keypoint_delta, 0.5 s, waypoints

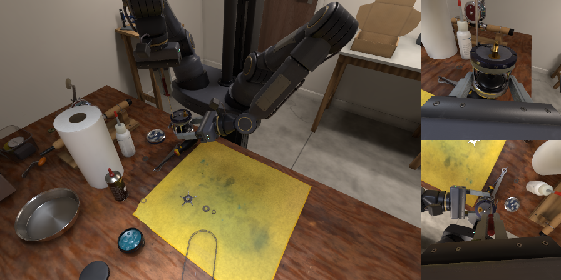R -128 352 586, 8 100 -2, -100 8 1, 11. L -89 522 606, -91 34 25, 27 0 96, 69. Base. Camera 594, 0 69 73, 100 0 0

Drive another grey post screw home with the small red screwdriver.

R497503502480502483520500516 L500500500498498491503499510 B500500500
